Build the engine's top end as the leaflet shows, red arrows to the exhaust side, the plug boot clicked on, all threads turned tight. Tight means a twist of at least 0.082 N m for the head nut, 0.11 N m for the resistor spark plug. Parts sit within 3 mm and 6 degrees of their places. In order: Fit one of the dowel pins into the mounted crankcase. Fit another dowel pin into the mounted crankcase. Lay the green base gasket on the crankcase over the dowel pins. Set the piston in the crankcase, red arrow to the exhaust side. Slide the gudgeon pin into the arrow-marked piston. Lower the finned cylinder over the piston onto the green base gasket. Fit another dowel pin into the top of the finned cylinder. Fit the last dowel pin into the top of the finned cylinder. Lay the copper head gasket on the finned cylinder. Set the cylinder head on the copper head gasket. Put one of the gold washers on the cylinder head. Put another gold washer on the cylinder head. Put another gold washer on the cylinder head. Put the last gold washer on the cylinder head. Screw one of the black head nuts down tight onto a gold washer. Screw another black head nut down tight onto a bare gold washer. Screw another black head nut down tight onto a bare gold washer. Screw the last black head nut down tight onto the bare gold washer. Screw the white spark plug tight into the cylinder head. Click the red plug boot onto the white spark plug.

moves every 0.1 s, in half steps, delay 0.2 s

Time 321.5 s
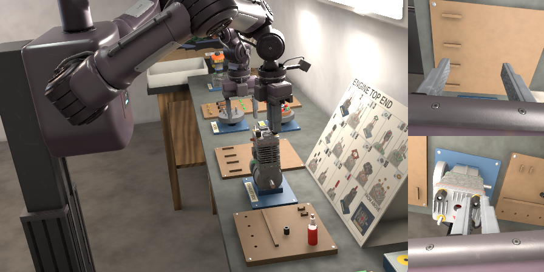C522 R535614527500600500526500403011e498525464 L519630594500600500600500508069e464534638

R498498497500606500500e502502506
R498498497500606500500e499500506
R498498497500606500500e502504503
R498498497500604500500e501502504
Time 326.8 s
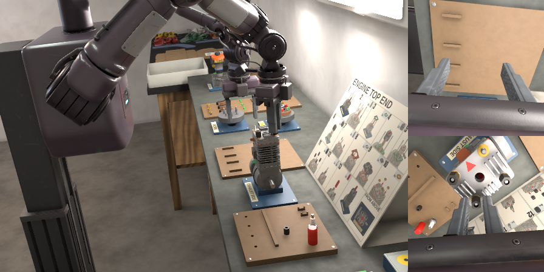C522 R535615527500600500551500586012e488512472 L519630594500600500600500508069e464534638

R498500497500508500500
R498500497500546500500
R499500498502584499500
R499500498502602499500
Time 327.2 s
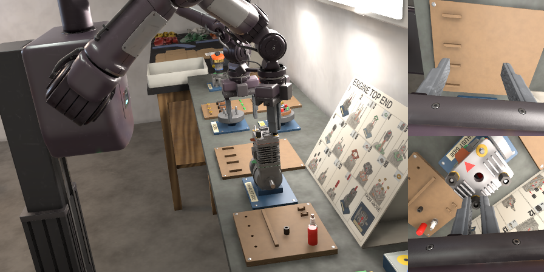C522 R535615527500600500557500582011e489512471 L519630594500600500600500508069e464534638

R498500497502606499500
R498500497502604499500
R498500497503604500500
R498500497503606500500
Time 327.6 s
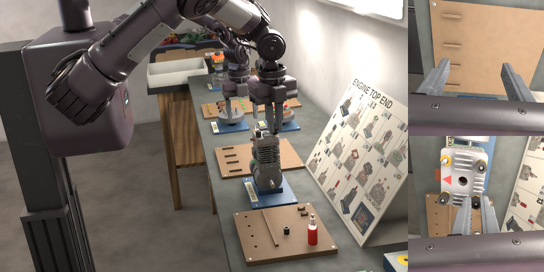C522 R535615527500600500598500520011e493517468 L519630594500600500600500508069e464534638

R498500497500606500500
R498500497500606500500
R498498497500604500500
R498498497500604500500e505508504
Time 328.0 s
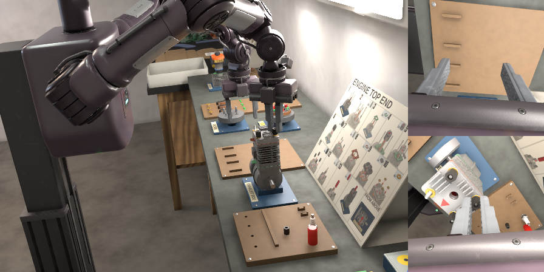C522 R535615527500600500582500443011e496523465 L519630594500600500600500508069e464534638

R498498497500606500500e499498506
R498498497500606500500e499500506
R498498497502604499500e502504503
R498498497502604499500e501502504
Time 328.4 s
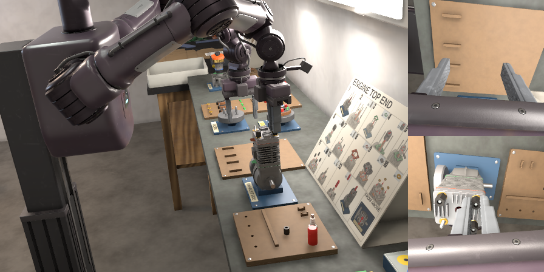C522 R535615527500600500515500401011e498525464 L519630594500600500600500508069e464534638

R498498497500606500500e500500507
R498498497500606500500e502504506
R498498497500606500500e502502503
R498498497500606500500e502504503
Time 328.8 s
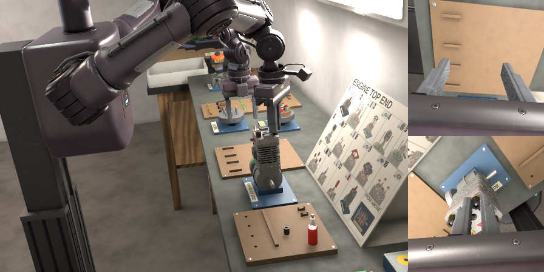C522 R535615527500600500440500420011e498525464 L519630594500600500600500508069e464534638

R498498497500604500500e499500506
R498498497502604499500e499500506
R498498497502606499500e501500504
R498498497500606500500e502504503
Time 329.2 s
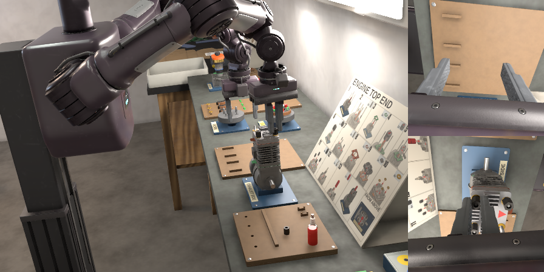C522 R535615527500600500401500488011e498526464 L519630594500600500600500508069e464534638

R498498497500606500500e504504505
R498498497500606500500e501500504
R498498497502598499510e501500504
R498498497502560499507
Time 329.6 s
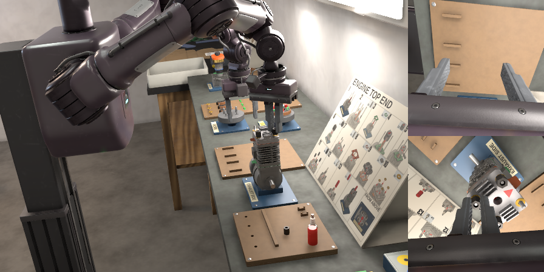C522 R535615527500600500423500564011e498526464 L519630594500600500600500508069e464534638

R498498497500520500500
hold
hold
hold
